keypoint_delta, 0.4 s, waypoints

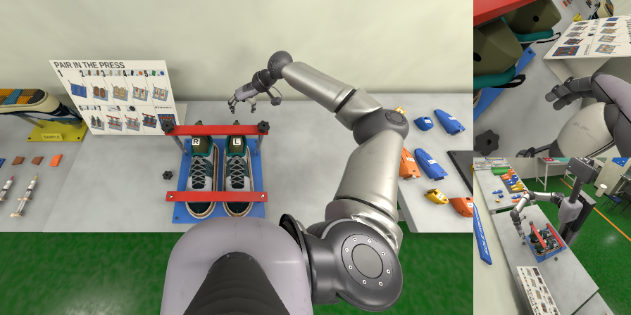R 23 476 411, -1 100 -1, -100 -1 5, 60, tips 13 3 105, 20 75 106, 5 76 105, -9 34 55. Base. Head 0 66. Camera 1440, 0 91 41, 100 0 0

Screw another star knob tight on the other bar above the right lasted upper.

R503590501500500507500500492t499500500m500500501r500500500 B500500500 E500500
